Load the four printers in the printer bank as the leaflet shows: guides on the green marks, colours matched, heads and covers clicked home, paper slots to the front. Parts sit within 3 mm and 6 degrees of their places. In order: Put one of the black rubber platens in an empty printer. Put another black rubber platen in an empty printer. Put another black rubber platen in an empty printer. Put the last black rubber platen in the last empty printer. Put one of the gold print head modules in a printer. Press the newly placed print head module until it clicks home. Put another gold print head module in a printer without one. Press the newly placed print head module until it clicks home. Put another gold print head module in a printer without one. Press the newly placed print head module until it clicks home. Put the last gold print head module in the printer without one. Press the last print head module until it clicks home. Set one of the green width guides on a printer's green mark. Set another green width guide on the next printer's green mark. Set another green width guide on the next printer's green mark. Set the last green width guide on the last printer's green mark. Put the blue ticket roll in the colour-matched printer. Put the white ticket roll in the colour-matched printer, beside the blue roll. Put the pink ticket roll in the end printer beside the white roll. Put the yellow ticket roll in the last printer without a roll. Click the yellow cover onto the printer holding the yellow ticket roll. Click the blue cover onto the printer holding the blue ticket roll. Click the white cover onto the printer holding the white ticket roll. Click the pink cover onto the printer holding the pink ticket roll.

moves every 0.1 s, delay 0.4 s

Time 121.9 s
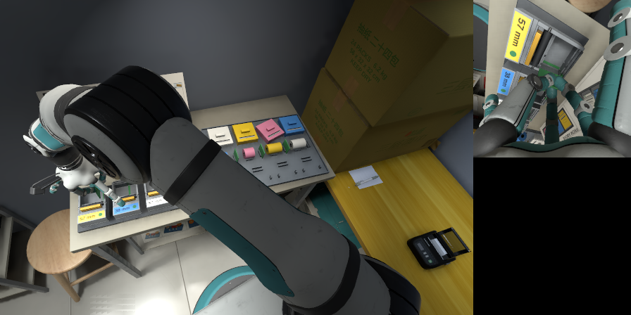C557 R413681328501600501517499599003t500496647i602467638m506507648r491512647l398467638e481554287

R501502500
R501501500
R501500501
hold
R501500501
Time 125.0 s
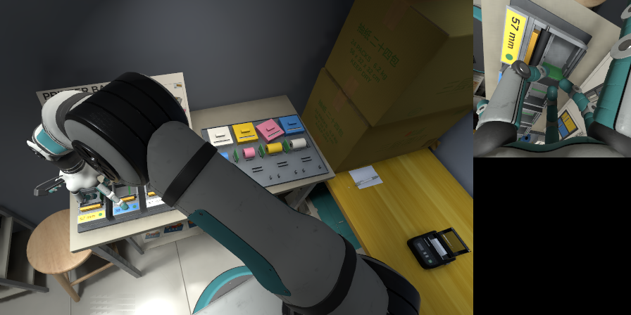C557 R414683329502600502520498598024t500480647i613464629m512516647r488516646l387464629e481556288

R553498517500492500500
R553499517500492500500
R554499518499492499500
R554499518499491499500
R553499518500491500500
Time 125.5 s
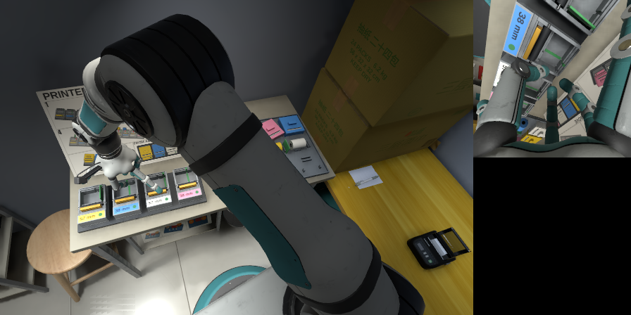C557 R438678338501600502507498600025t500479647i613464629m512516647r488517646l387464629e492543292

R553499517500491500500
R553498517500490499500
R553499517500490499500
R553499517500491500500
R553499517500491500500
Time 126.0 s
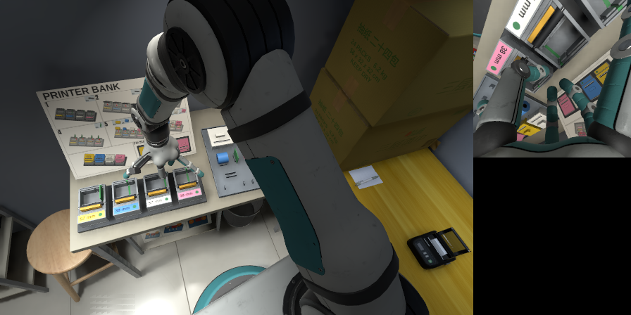C557 R466678349500600501491499600025t500479647i613464629m512516647r488517646l387464629e505535299

R553499517500490499500
R553499517500490499500
R553499518500490500500
R553499518500490500500
R553499517500491500500
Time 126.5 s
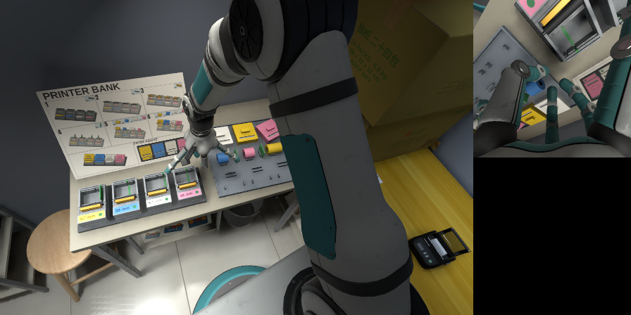C557 R494678359500600501473499596025t500479647i613464629m512516647r488517646l387464629e520532306

R552499517500491499500
R552500517500491499500
R552500517500491500500
R553499517500492500500
R553499517500492499500
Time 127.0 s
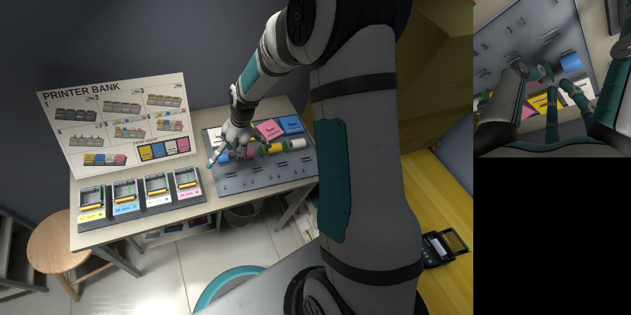C557 R519678369500600500457500590025t500479647i613464629m512516647r488517646l387464629e535532311

R552499517500492499500
R551499517501492500500
R548499515501494500500
R542500513500495499500
R532499510500496499500
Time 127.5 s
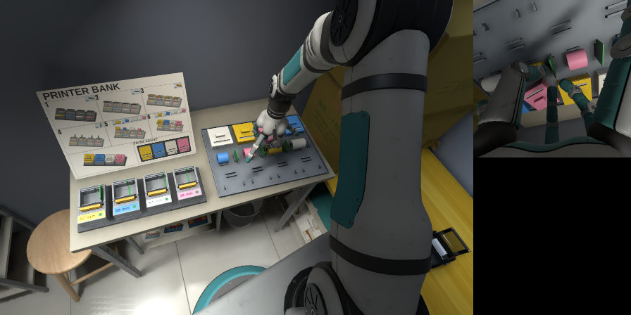C557 R547678380500600500443500582025t500479647i613464629m512516647r488517646l387464629e550535316

R522499507500497499500
R513498503
R505499501
hold
hold
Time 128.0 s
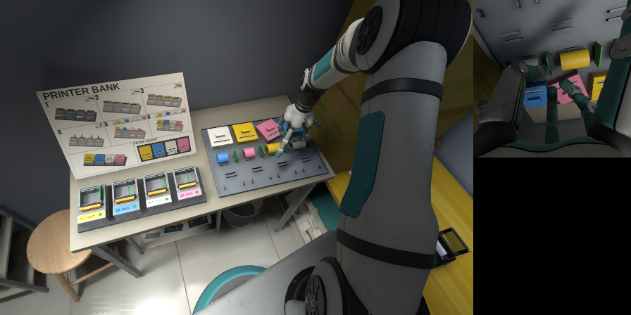C557 R572678389500600500434500575025t500479647i613464629m512516647r488517646l387464629e562541320

hold
hold
hold
R499499498
R498499498
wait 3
